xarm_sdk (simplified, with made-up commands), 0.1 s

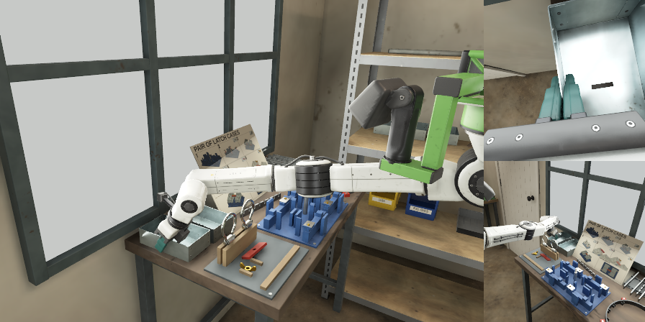R 1005 403 24, 50 17 -85, 31 -95 -1, 7. Base. Camera 185 841 630, 69 -64 -34, -67 -74 2
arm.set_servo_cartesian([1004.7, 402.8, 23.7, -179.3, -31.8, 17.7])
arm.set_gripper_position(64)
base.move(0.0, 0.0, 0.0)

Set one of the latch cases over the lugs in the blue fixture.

arm.set_servo_cartesian([1004.7, 402.5, 62.5, -179.9, -31.9, 18.0])
arm.set_gripper_position(0)
base.move(0.0, -0.1, 0.0)
